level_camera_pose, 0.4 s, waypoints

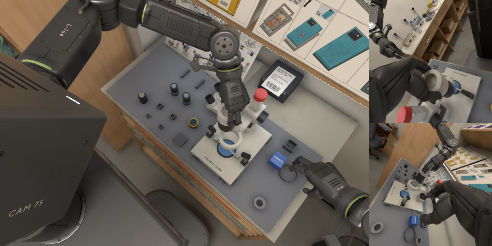R 247 614 129, -11 97 23, -41 -26 87, 45, tips 12 11 104, 20 68 105, 5 68 105, -8 34 55, -18 33 50. L 90 634 323, 1 100 3, -30 -2 95, 50, tips 12 -8 105, 20 -71 105, 4 -71 105, -8 -36 47, -18 -35 43. Base. Camera 883, -4 91 42, 100 5 0
R562653282489597523459474587045t500500500i500500500m500500500r500500500l500500500 L523659331501600503470498595050t500500500i500500500m500500500r500500500l500500500 B500500500

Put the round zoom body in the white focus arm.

R562653282489597523459475588045t500499500r500500499l501500499 L527662322502600502492498600036t504462490i499520497m501520495r500501500l500501501
